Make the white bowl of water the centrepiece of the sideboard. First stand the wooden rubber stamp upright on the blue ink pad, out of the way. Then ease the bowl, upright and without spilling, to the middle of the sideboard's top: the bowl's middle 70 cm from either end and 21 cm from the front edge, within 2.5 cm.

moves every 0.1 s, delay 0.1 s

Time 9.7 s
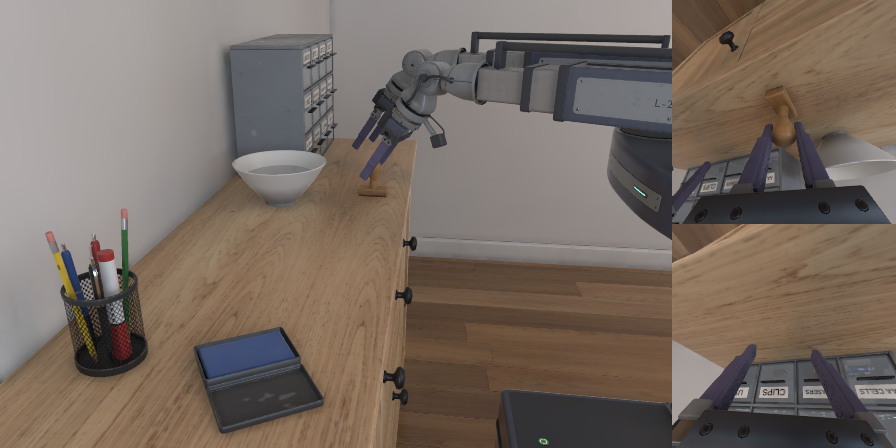C522 R517591614451582529449500414080e570540584 L517592547452583527452500413030e566540514

R500482499e501483500 L500482500e500483500
R500477500e500479500 L500477500e500479500
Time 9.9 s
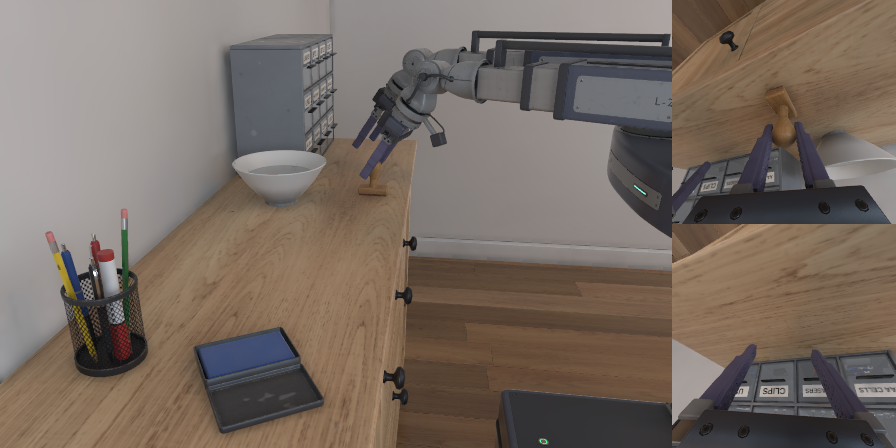C522 R518590614451582529449500414080e570538583 L517591547452583527452500413030e566538514

R500479500e500480500 L500479500e500480500
R500486500e501487500 L500486499e500487499
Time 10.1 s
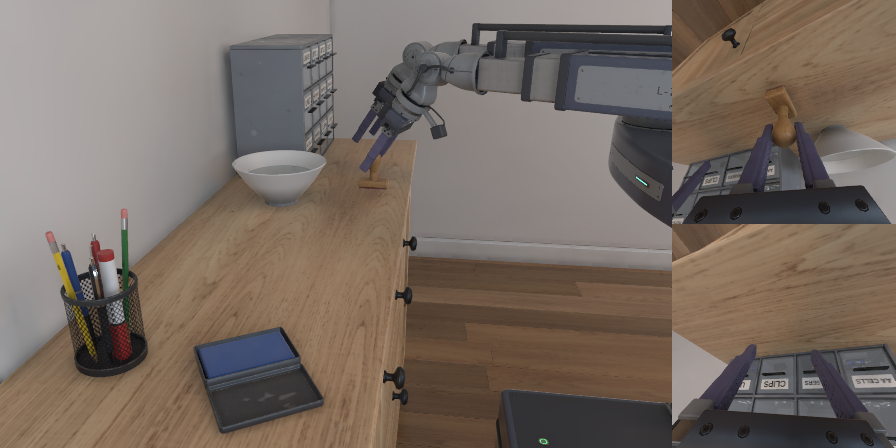C522 R517586614451582529449500414080e570534584 L517586547452583527452500413030e566534514

R500494499
hold
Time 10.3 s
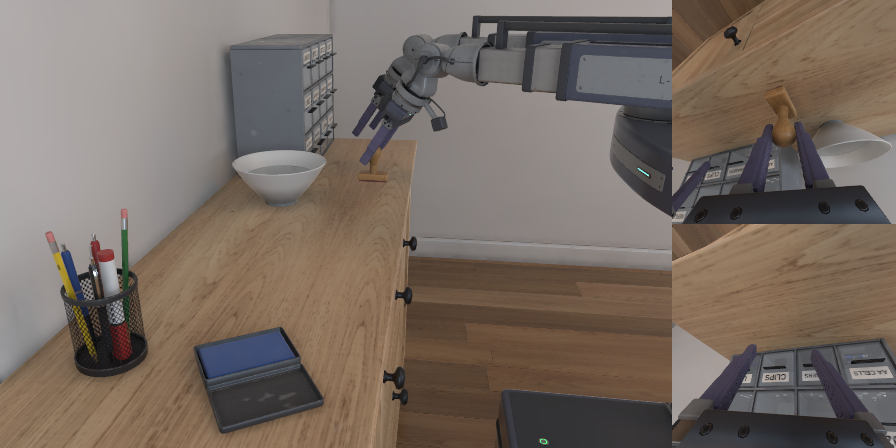C522 R517583614451582529449500414080e570531584 L517583547452583527452500413030e566531514

hold
hold
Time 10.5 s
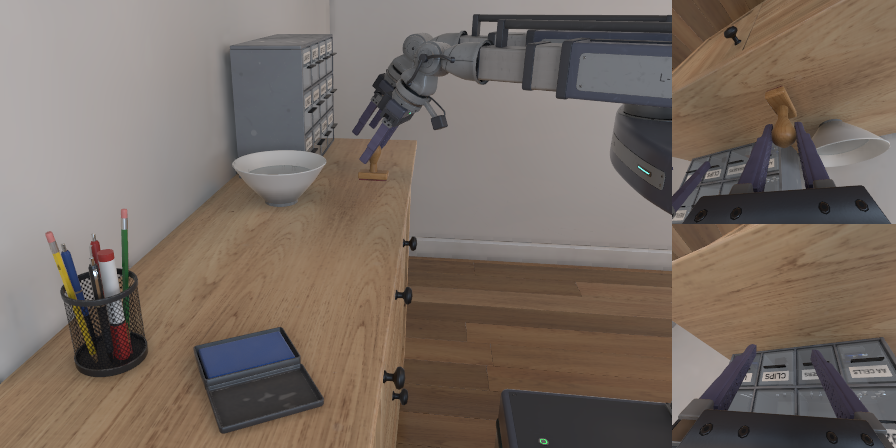C522 R517583614451582529449500414080e570531584 L517583547452583527452500413030e566531514

L500499498
L498499492500499500500
L495499484500498500500
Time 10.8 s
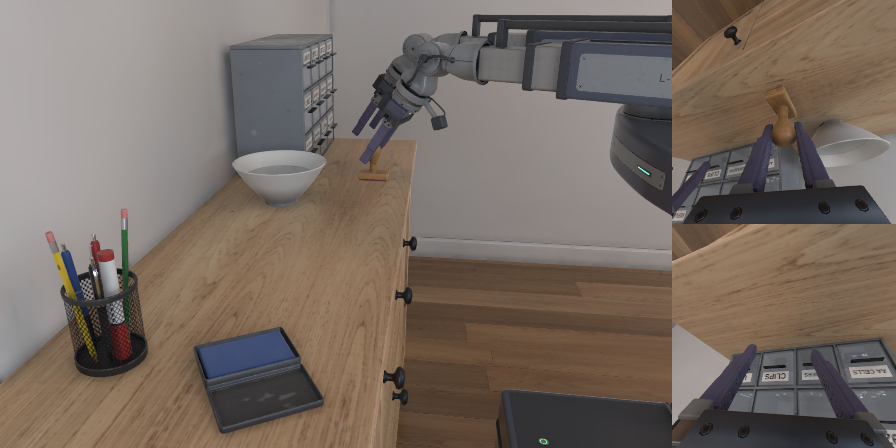C522 R517583614451582529449500414080e570531583 L517583547452583527452500413030e566531514

L491499469500496500500
L486499456500495500500
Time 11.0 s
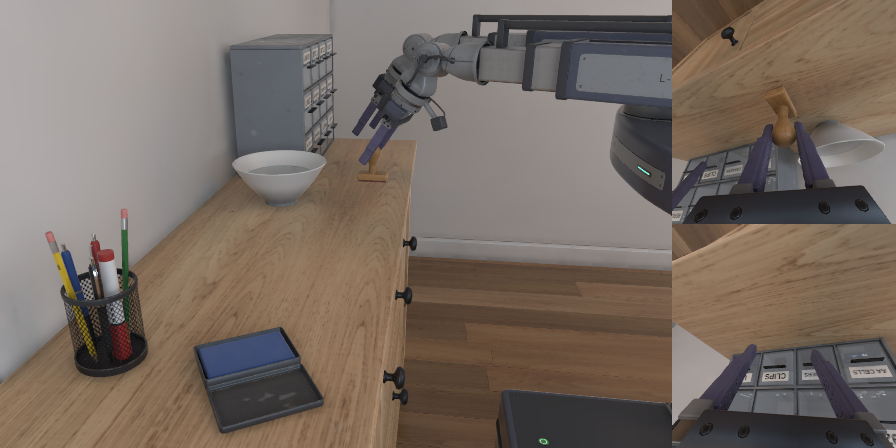C522 R517583614451582529449500414080e570531583 L516583544451583526453500412030e565531512

L483499446500494500500
L482499442500493500500
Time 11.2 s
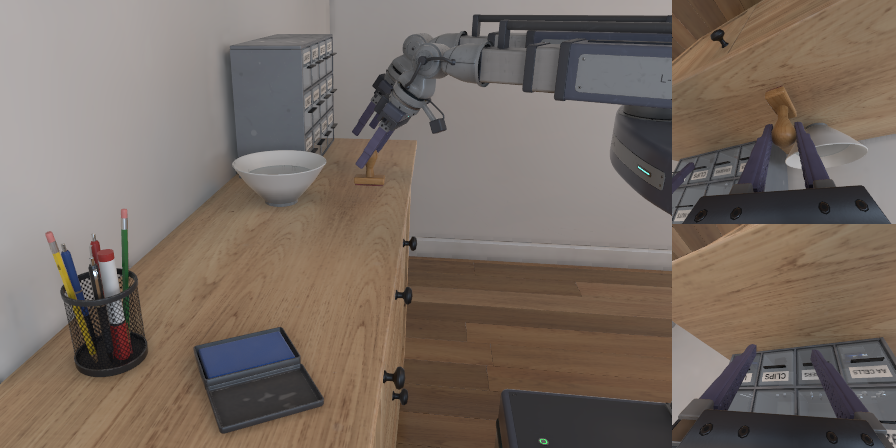C522 R517583614451582529449500414080e570531583 L513583536450583525456500410030e564531506

L482499441500493500500
L482499441500493500500
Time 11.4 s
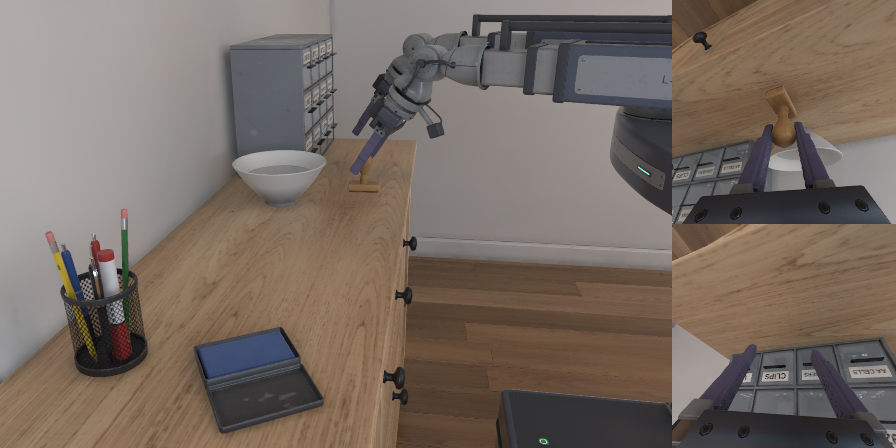C522 R517583614451582529449500414080e570531584 L510583524450583523459500409030e563531497

L481499441499493500500
L481499441499493500500
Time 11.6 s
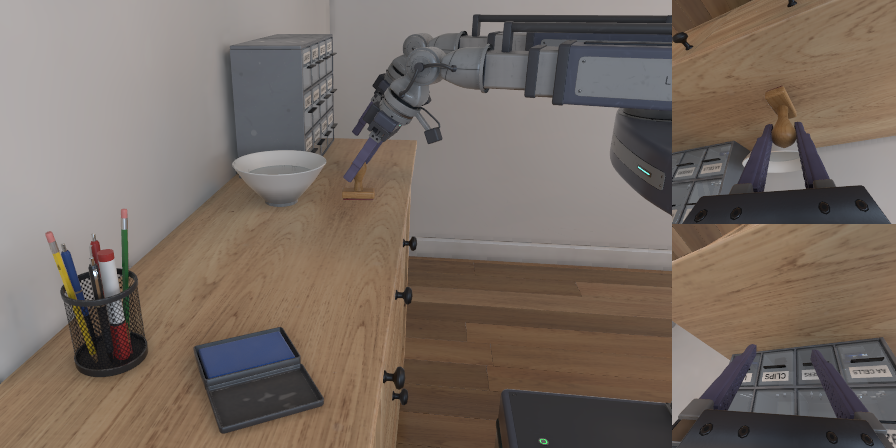C522 R517582614451582529449500414080e570531584 L506583513449583521464501407030e561531489

L481499441500493500500
L482499441500493500500
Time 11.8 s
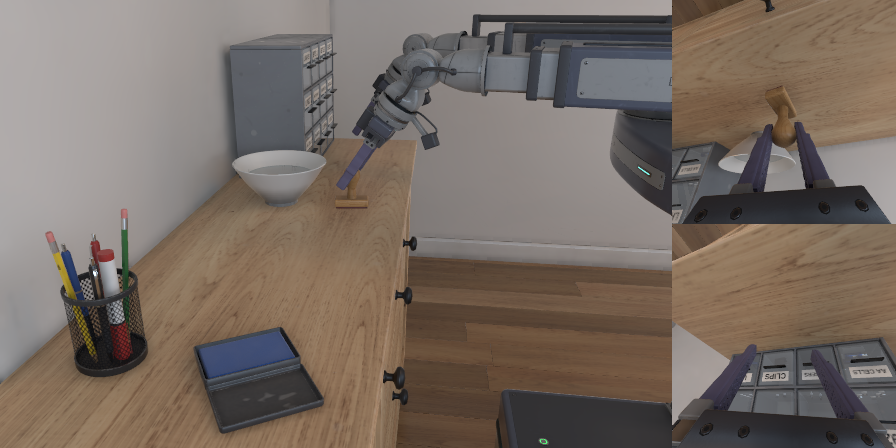C522 R517582614451582529449500414080e570531584 L503583501448583518468500405030e559531481

L481499440500493500500
L482499442499493500500
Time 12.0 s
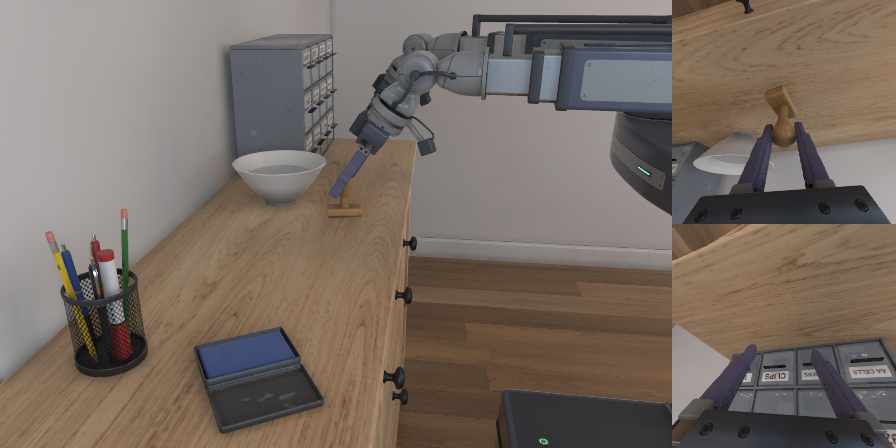C522 R517582614451582529449500414080e570531584 L499583489447583516472501404030e556531473

L481499441499493500500
L482499441499493500500
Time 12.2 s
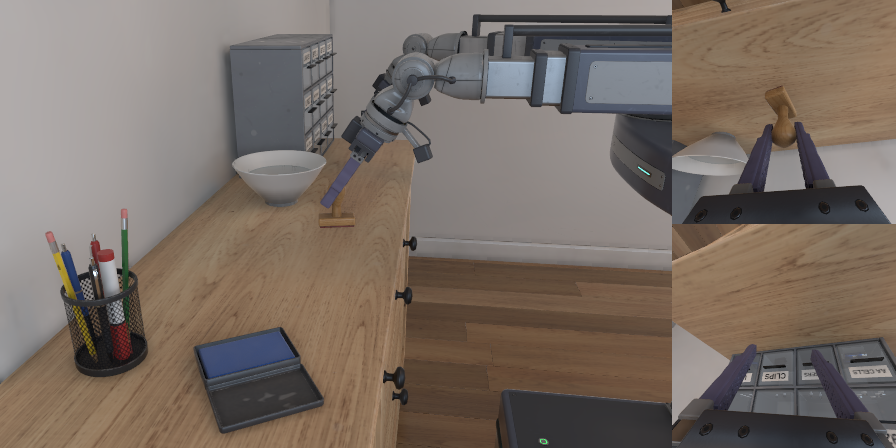C522 R517582614451582529449500414080e570531584 L496583478446583513477501403030e554531465

L481499441500493500500
L482499442500493500500
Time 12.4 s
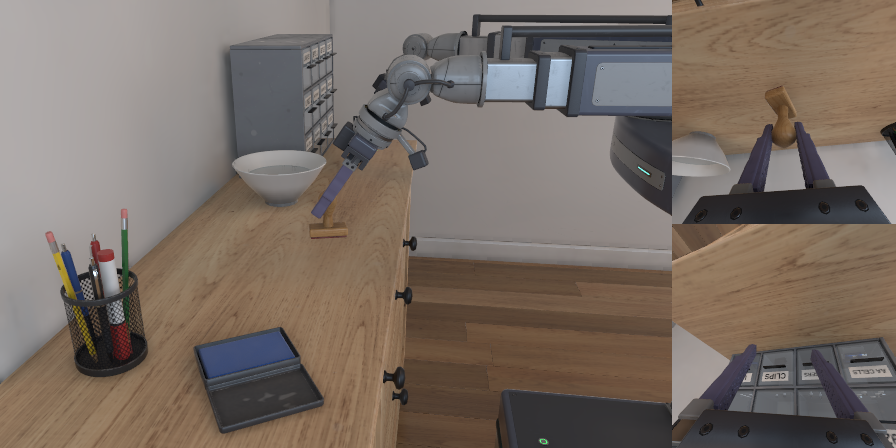C522 R517582614451582529449500414080e570531584 L492583466446583510481500402030e551531457

L482499441500492500500
L482499441499492500500
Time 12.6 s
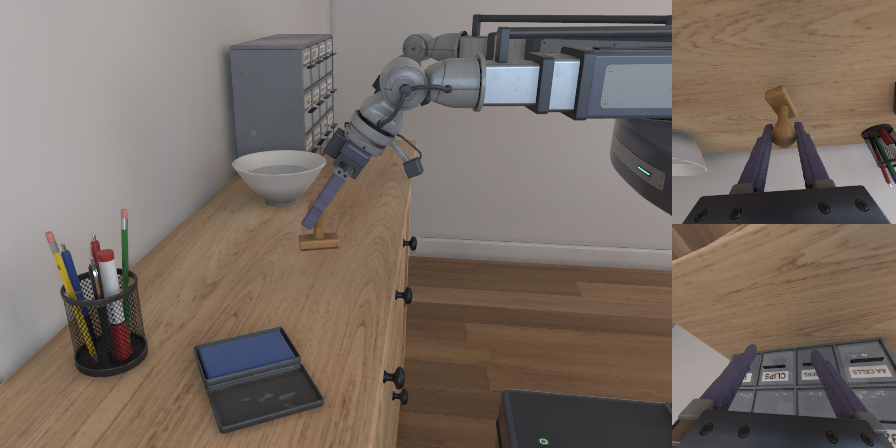C522 R517582614451582529449500414080e570531584 L489583454445583508486501401030e548531449

L482499441499493500500
L482499441499493500500
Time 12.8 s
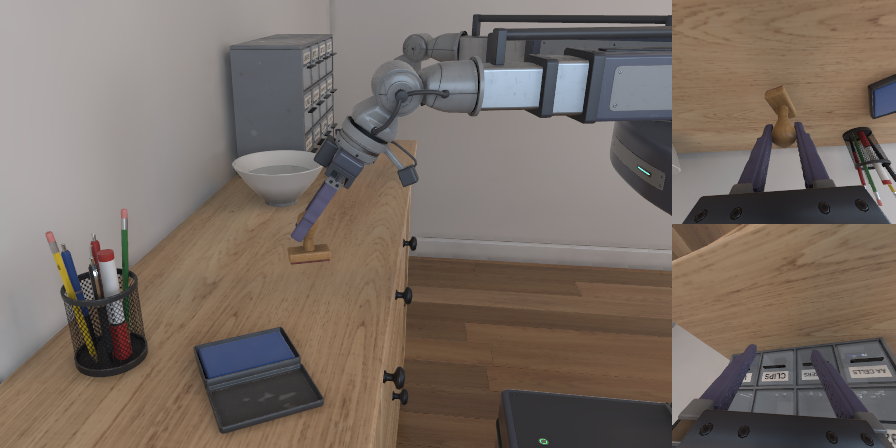C522 R517582614451582529449500414080e570531584 L485583443445583505491501400030e545531441

L482499441500493500500
L482499442500493500500
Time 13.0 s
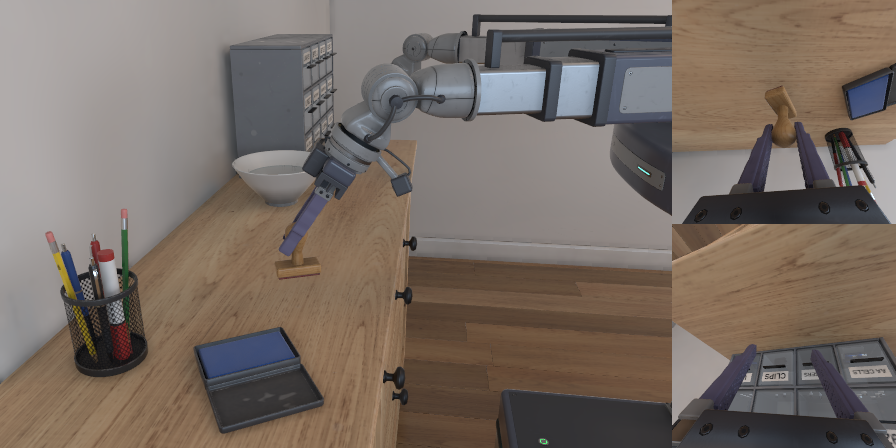C522 R517582614451582529449500414080e570531584 L482583431445583503496500400030e541531433

L481499441500493500500
L482499442499493500500
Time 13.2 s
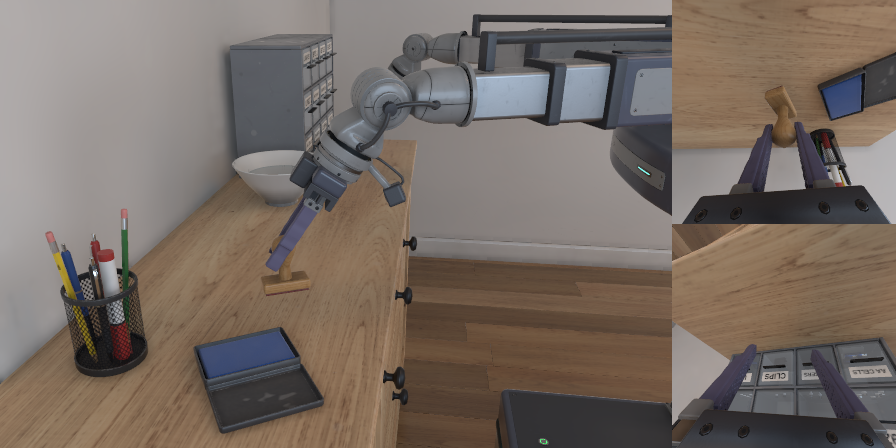C522 R517582614451582529449500414080e570531584 L479583419445583500500501400030e537531424

L484499447499494501500
L486499455500495501500
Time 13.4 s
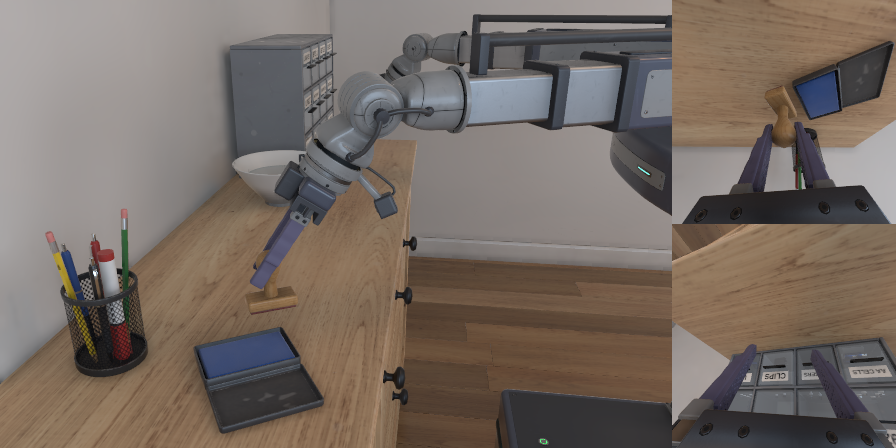C522 R517582614451582529449500414080e570531584 L475583407445584498505500400030e533531416

L490499467500496500500
L494499479500497500500
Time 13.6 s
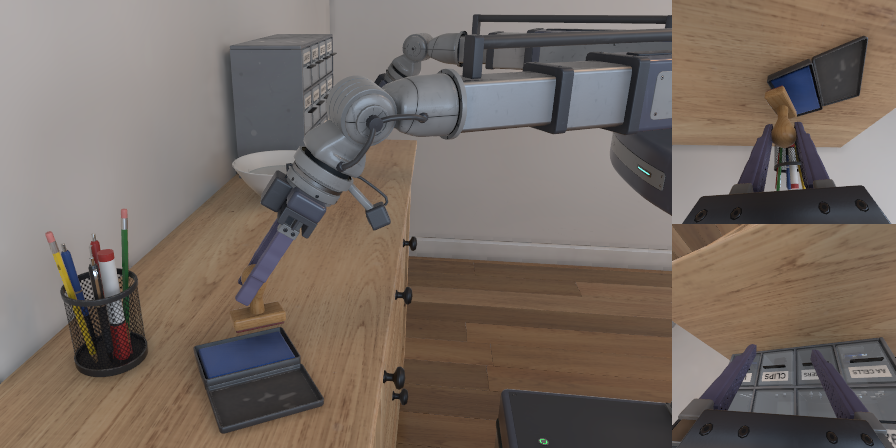C522 R517582614451582529449500414080e570531584 L472583398445583496508500400030e530531409

L498499490
hold
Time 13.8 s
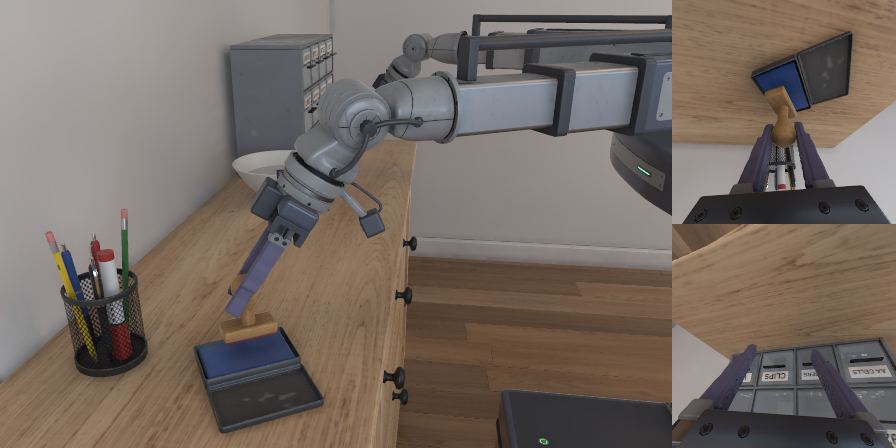C522 R517582614451582529449500414080e570531584 L471583393445583495511501401030e529531405

L500499500
hold
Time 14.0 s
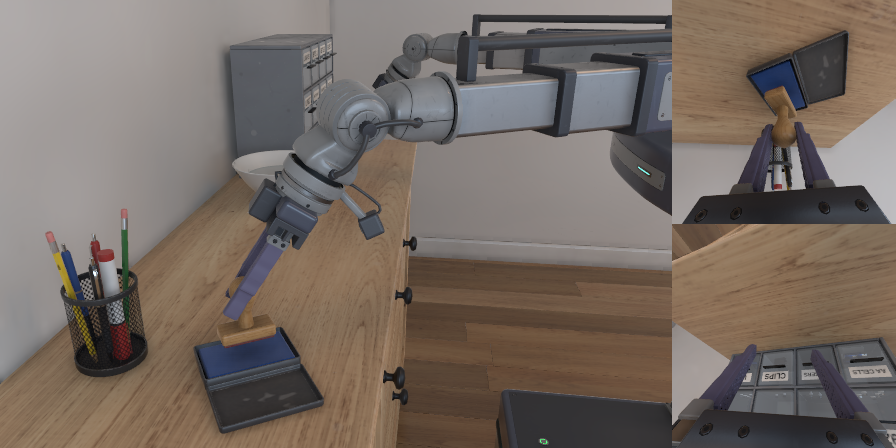C522 R517582614451582529449500414080e570531583 L471583392445583494511500401030e528531405

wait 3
L500499501
L500499502
hold
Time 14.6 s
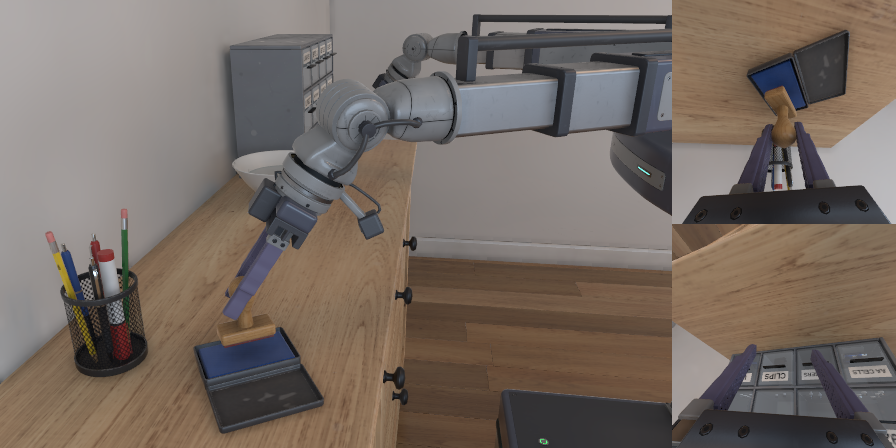C522 R517582614451582529449500414080e570531583 L471583393445583494511500401030e528531405

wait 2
R500501500 L501501500
R500507500e501508500 L501507500e501508500
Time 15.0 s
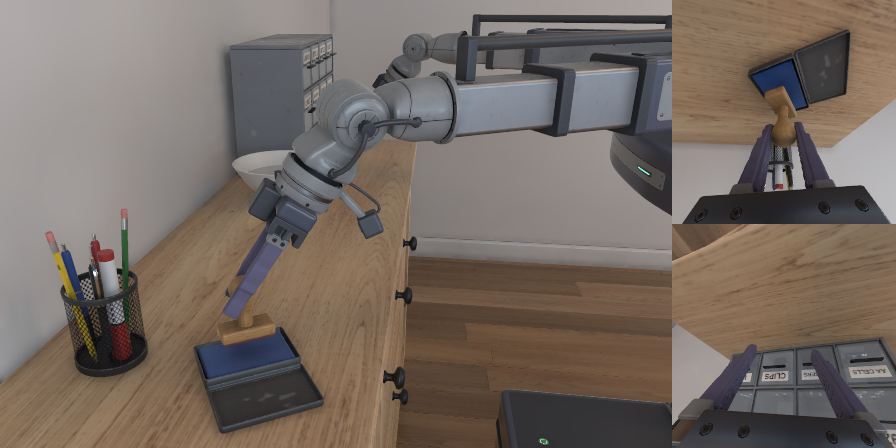C522 R517582614451582529449500414080e570531583 L471583393445583494511500401030e528531405

R500513500e501515500 L501513500e500515500
R500515500e501516500 L500515500e500516500
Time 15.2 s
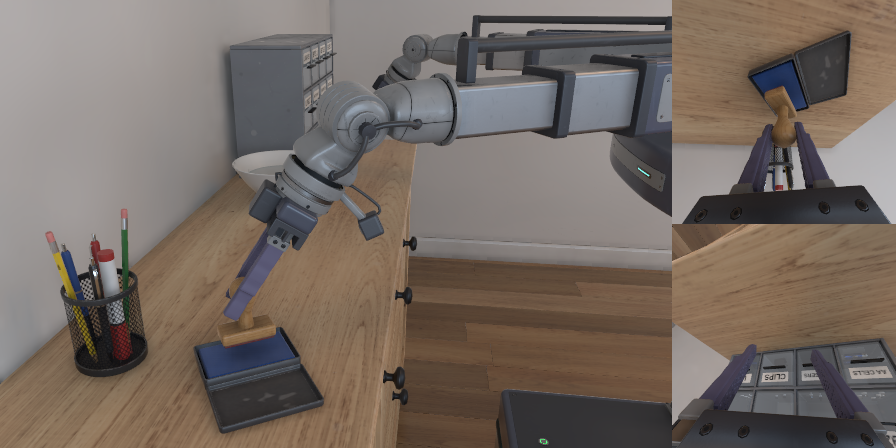C522 R517583614451582529449500414080e570532583 L471584393445583494511500401030e528532405

R501510500e501511500 L500510500e500511500
hold
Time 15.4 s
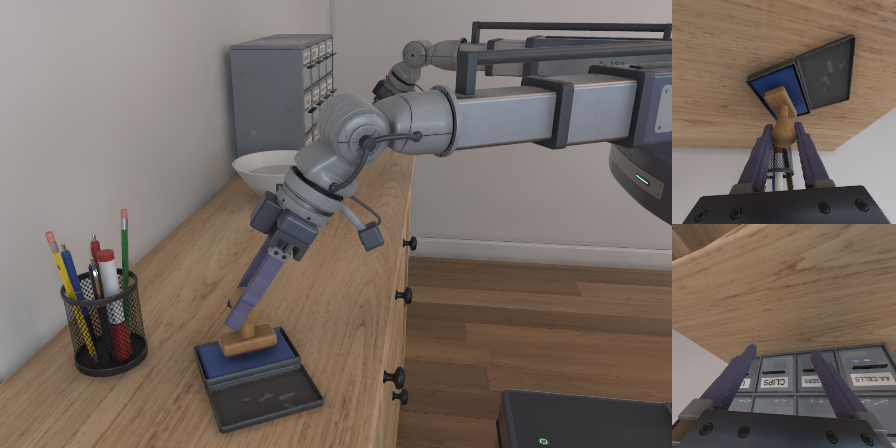C522 R517587614451582529449500414080e570535583 L471588393445583494511500401030e529535405

hold
R499499500
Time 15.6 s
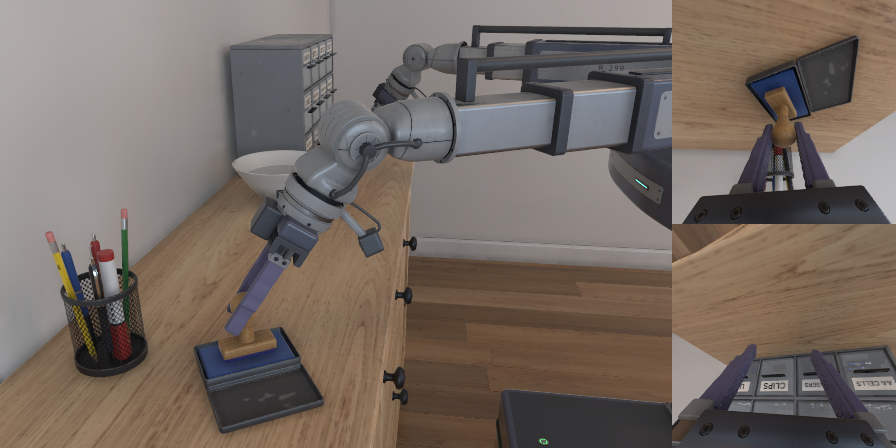C522 R518588614451582529449500414080e570536583 L471589393445583494511500401030e529536405

hold
hold
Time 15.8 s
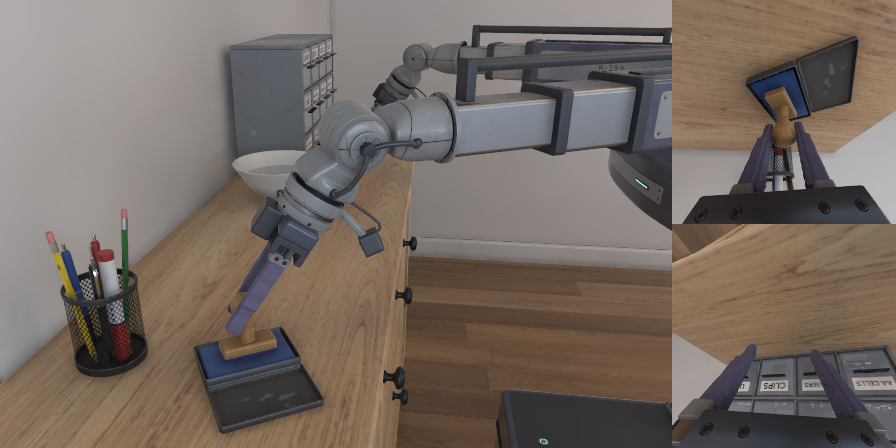C522 R518588614451582529449500414080e570536583 L471589393445583494511500401030e529536405

L500499500
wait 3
L500499500500500500526
hold
hold
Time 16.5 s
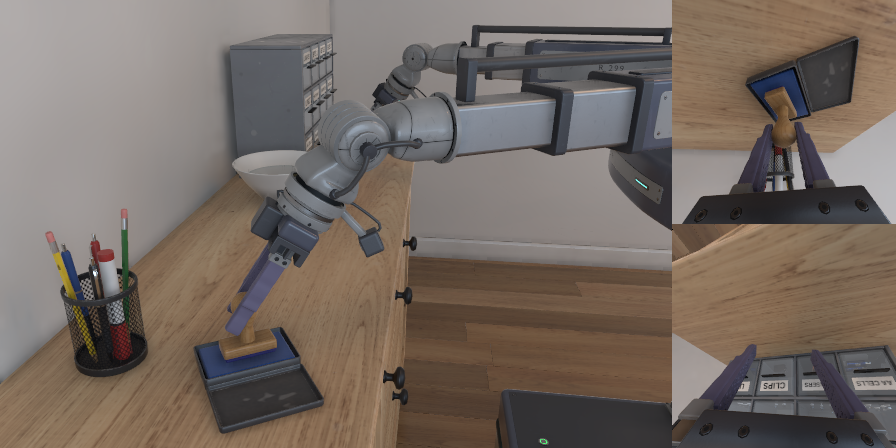C522 R517588614451582529449500414080e570536583 L471589393445583494511500401030e529536405

hold
hold
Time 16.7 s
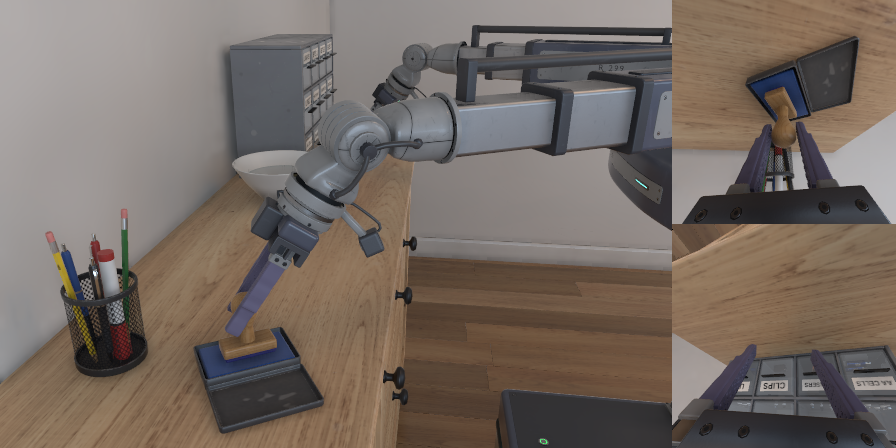C522 R517588614451582529449500414080e570536583 L471589393445583494511500401039e529536405

hold
hold
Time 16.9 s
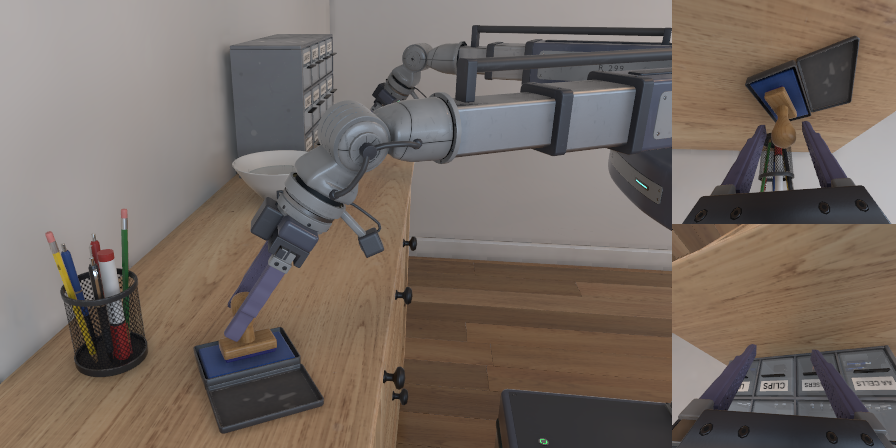C522 R517588614451582529449500414080e570536583 L471589393445583494511500401056e529536405

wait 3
L507499502502499500500
L516499506504497500500
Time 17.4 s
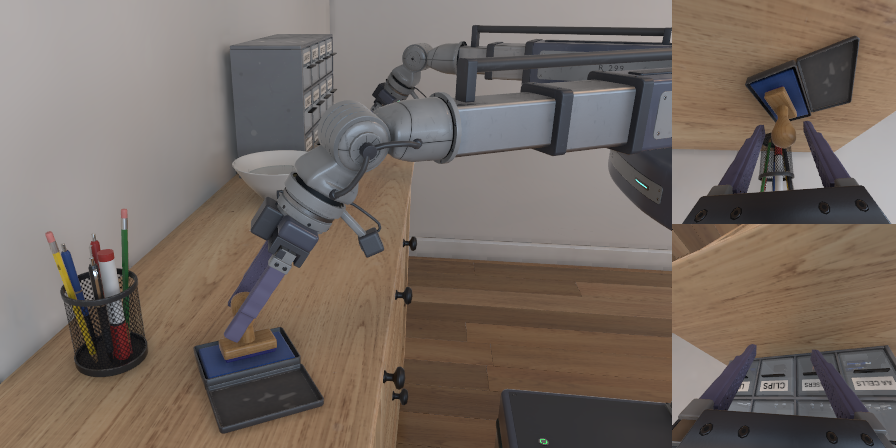C522 R517588614451582529449500414080e570536583 L471589393445583494511500401056e529536405

L527499516508493501500
L534498527511491501500
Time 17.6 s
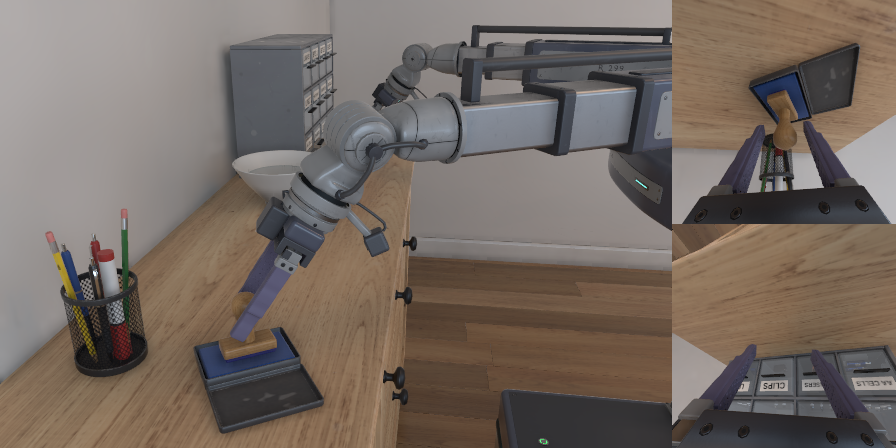C522 R517588614451582529449500414080e570536583 L473589394445583495513503401056e531536405

L534497540513489502500
L530497550514489502500
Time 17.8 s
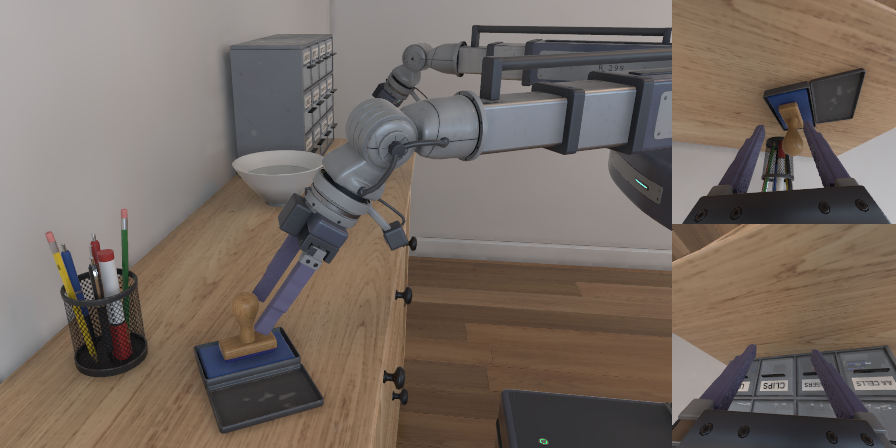C522 R517588614451582529449500414080e570536583 L479588399444583498519510402056e538536409

L523497557513490501500
L518497559513490501500
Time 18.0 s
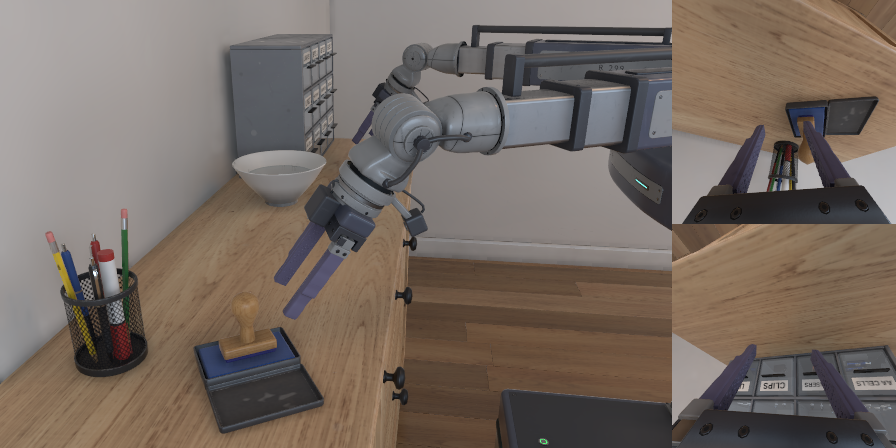C522 R517588614451582529449500414080e570536583 L486588408443582501526519405056e545536415

L513497560512491501500
L511496561512491501500
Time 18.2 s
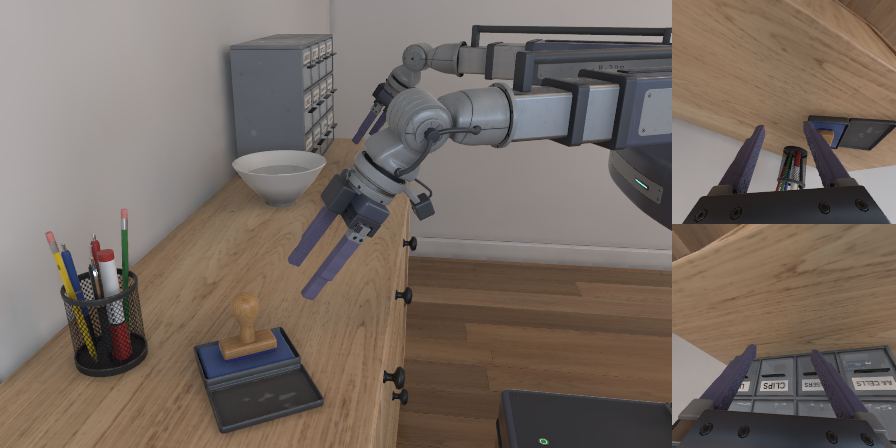C522 R517588614451582529449500414080e570536583 L489587420442581504532527409056e549536424

L509496561511492501500
L508496561511492500500
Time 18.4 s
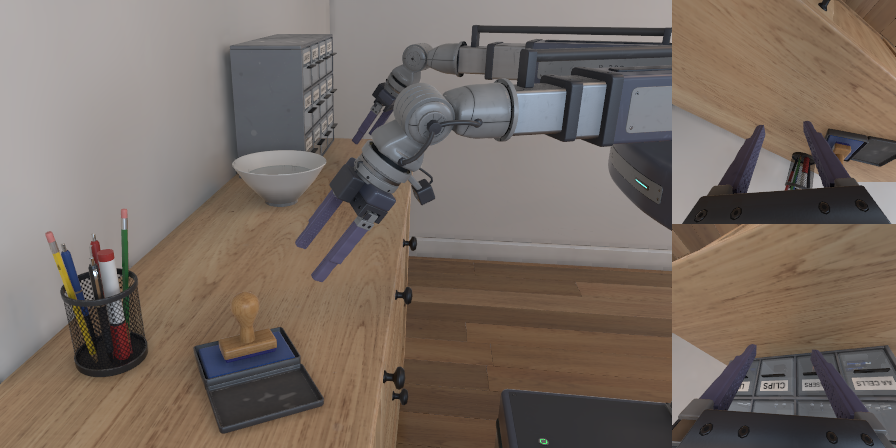C522 R517588614451582529449500414080e570536583 L491587432441581507538535414056e552536432

L506496561512492500500
L505496561512493500500
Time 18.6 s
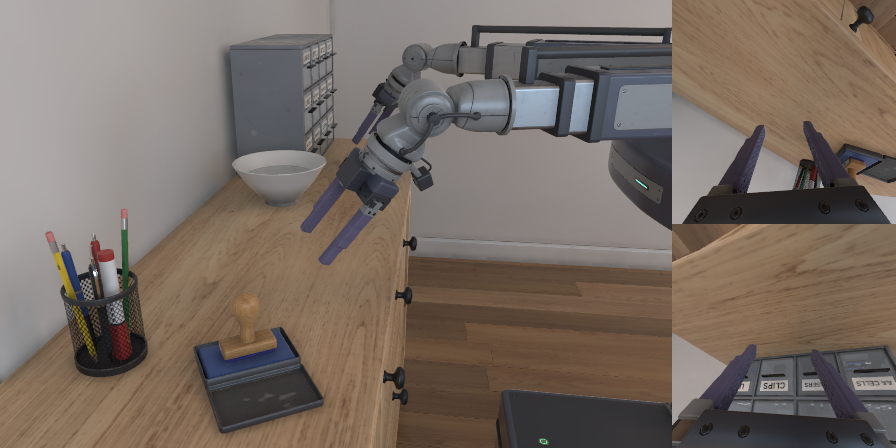C522 R517588614451582529449500414080e570536583 L493586444440580509542541419056e555536441

L506496561512493500500
L506496561511493500500
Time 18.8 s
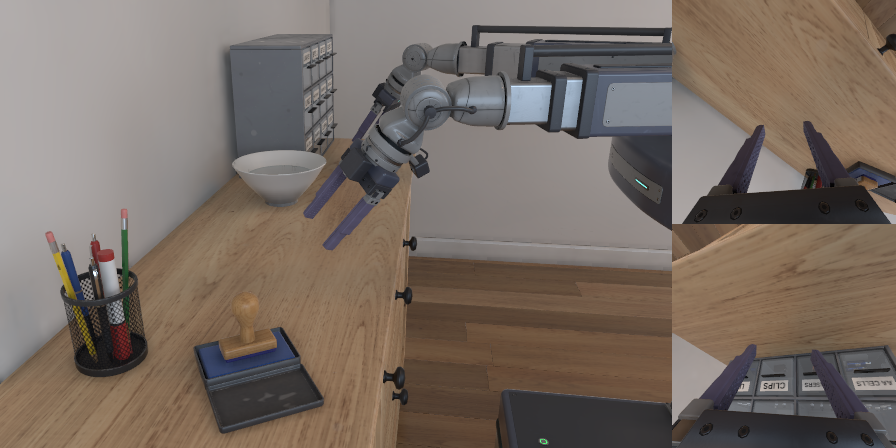C522 R517588614451582529449500414080e570536583 L493586456439579512546547425056e556536449

L506496561512493500500
L507496560512493499500
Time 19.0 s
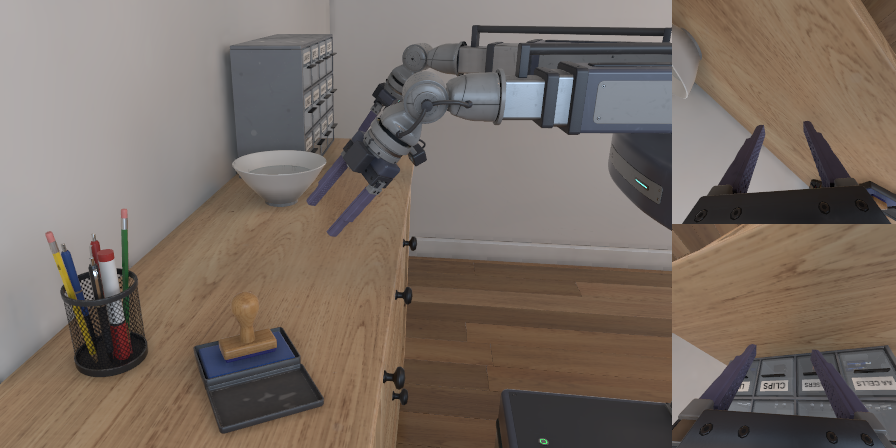C522 R517588614451582529449500414080e570536583 L494585469439578515550553431056e557536457

L508495560512493499500
L509495560513493499500
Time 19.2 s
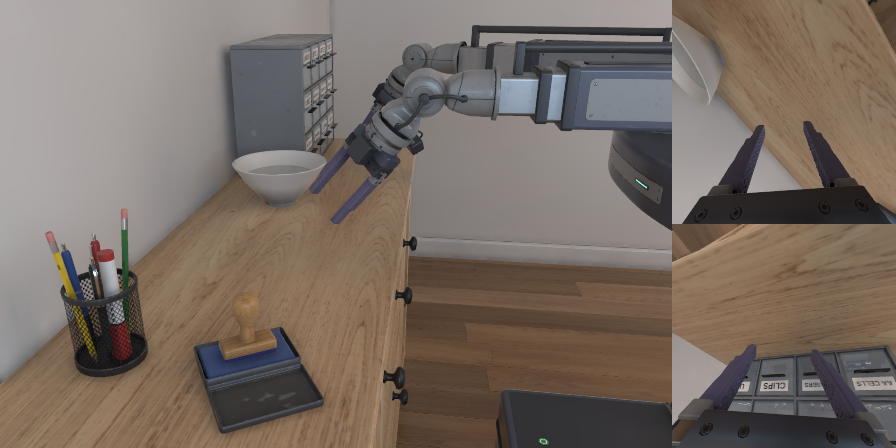C522 R517588614451582529449500414080e570536583 L495584481438577518554558438056e558536465

L511495561514494498500
L512495559514494498500
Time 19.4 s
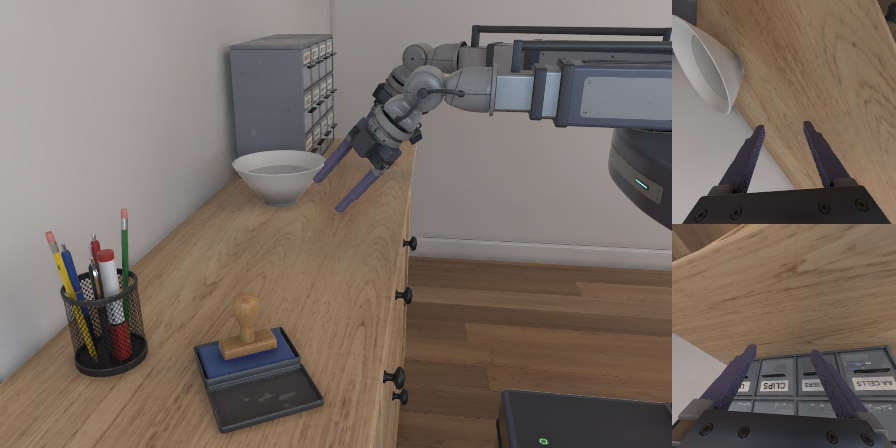C522 R517588614451582529449500414080e570536583 L497584493438575521557562446056e560536473

L514494554513494498500
L514495546511495498500
